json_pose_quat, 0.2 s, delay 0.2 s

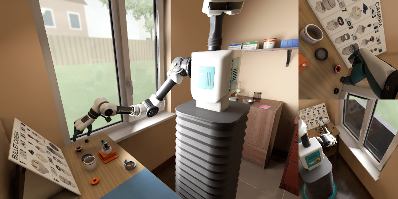R 554 -478 104, 11 -42 -90, 99 15 6, 44, tips 15 6 125, 15 86 125, 7 44 74, -10 40 66, -21 39 60. Base. Camera 742 326 520, -64 -72 -28, -74 68 -5
{"arm": {"position": [0.554, -0.478, 0.104], "rotation": [0.185, 0.641, 0.735, -0.122], "gripper": 0.044, "thumb": [0.015, 0.006, 0.125], "index": [0.015, 0.086, 0.125], "middle": [0.007, 0.044, 0.074], "ring": [-0.010, 0.040, 0.066], "little": [-0.021, 0.039, 0.060]}, "base": [0.000, 0.000, 0.000]}

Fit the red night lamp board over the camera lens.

{"arm": {"position": [0.568, -0.501, 0.087], "rotation": [0.207, 0.538, 0.806, -0.138], "index": [0.015, 0.087, 0.125], "middle": [0.007, 0.044, 0.073]}}
